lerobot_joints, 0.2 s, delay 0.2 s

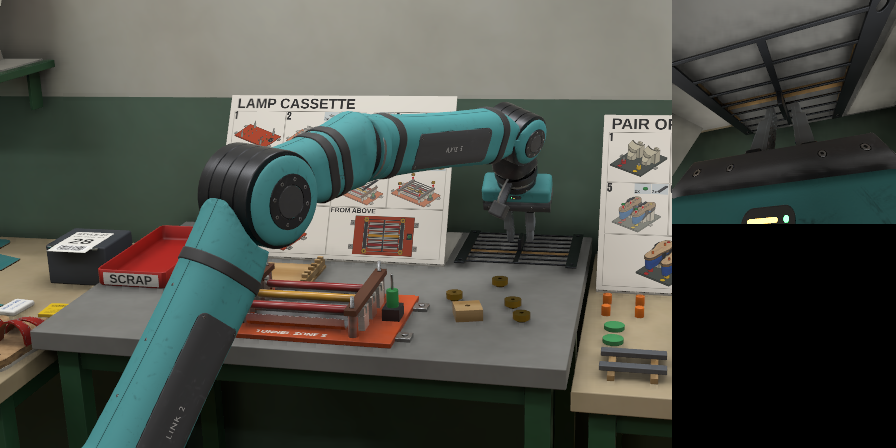R joints 10 33 63 15 58 -33, 1067 -123 38, 45 14 -88, -31 95 0, 22. Camera -598 -880 598, 79 54 -28, 55 -83 -4
{"j1.pos": 9.7, "j2.pos": 33.4, "j3.pos": 63.3, "j4.pos": 14.8, "j5.pos": 58.5, "j6.pos": -32.5, "grip.pos": 20}

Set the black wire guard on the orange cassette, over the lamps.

{"j1.pos": 9.7, "j2.pos": 33.5, "j3.pos": 63.9, "j4.pos": 14.9, "j5.pos": 57.9, "j6.pos": -32.7, "grip.pos": 20}
